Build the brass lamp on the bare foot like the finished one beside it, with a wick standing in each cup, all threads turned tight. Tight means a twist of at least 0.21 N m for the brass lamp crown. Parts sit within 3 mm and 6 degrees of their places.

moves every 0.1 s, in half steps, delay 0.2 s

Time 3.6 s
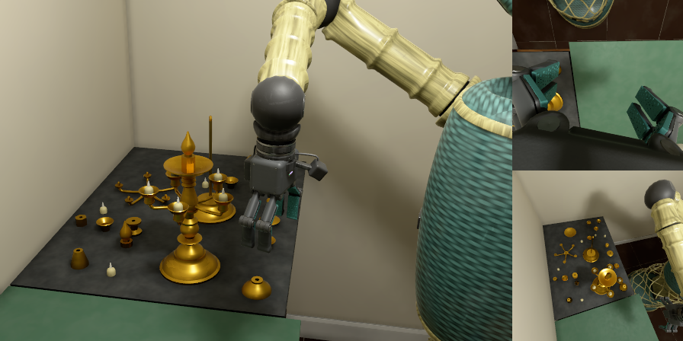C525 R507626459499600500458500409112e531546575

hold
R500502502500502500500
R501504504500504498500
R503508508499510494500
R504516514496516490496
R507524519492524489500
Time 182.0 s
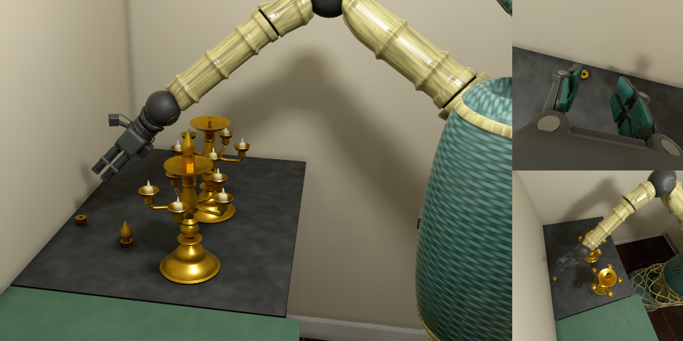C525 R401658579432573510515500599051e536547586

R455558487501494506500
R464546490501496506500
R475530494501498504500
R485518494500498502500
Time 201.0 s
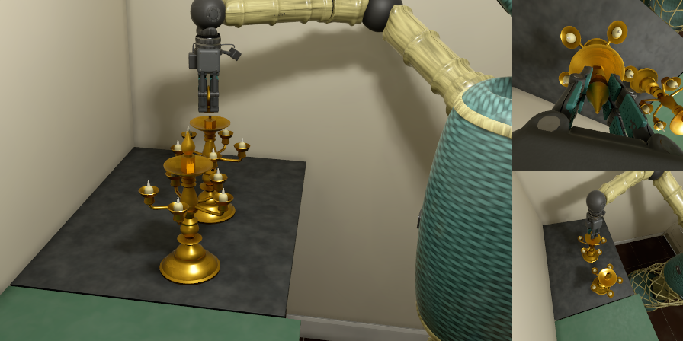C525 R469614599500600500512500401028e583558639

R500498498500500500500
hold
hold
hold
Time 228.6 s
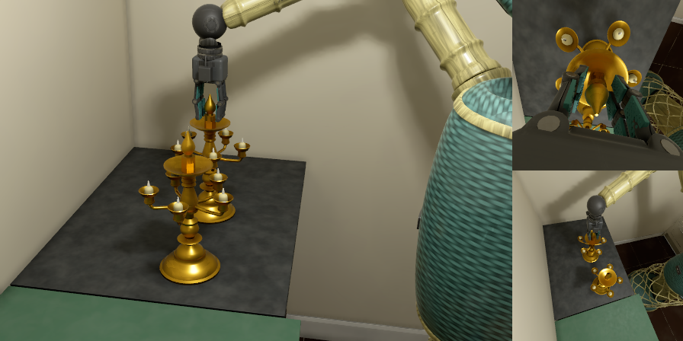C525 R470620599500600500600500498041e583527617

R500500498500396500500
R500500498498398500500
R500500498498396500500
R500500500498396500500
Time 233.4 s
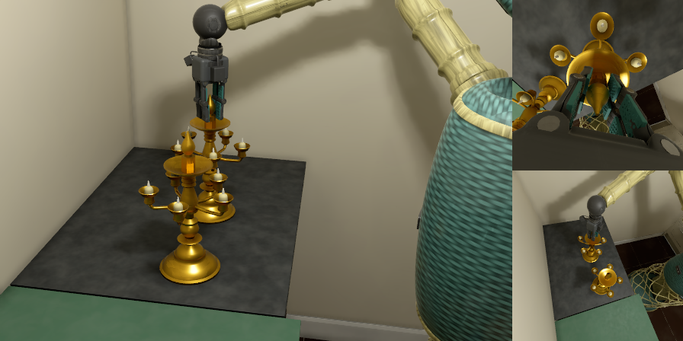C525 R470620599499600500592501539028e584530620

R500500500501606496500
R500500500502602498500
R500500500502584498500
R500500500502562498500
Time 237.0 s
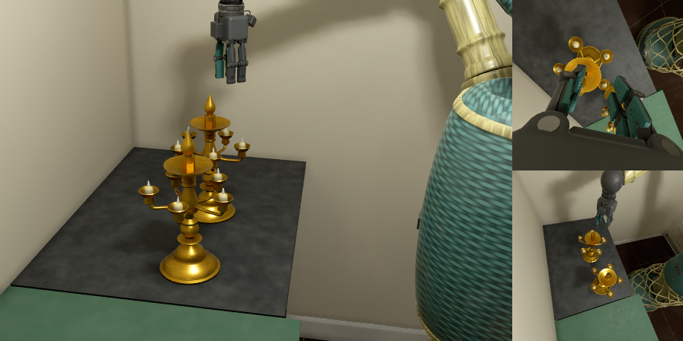C525 R487592597500600500554500416047e605503600

R551498492
R534498495
R520500497
hold
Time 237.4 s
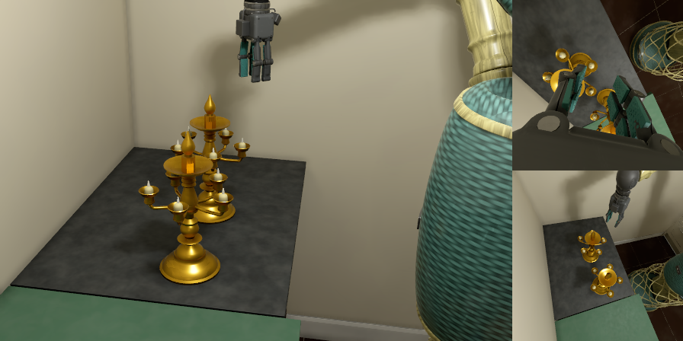C525 R500592595500600500554500416047e616501601

hold
R500500498
hold
hold
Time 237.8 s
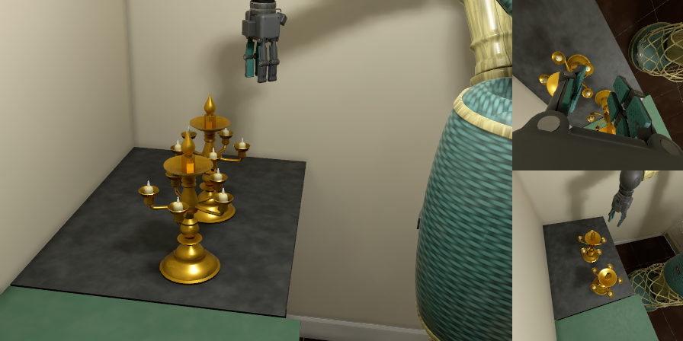C525 R502592595500600500554500416047e617501601

hold
hold
hold
hold
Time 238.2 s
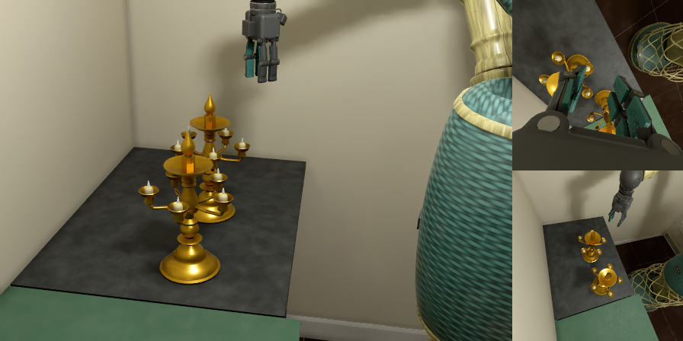C525 R502592595500600500554500416047e617501601

hold
hold
hold
hold
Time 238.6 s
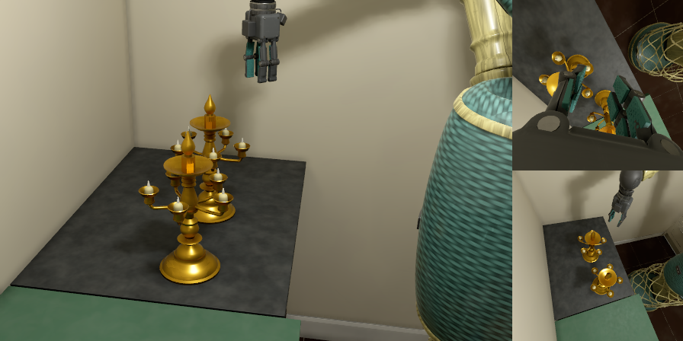C525 R502592595500600500554500416047e617501601

done
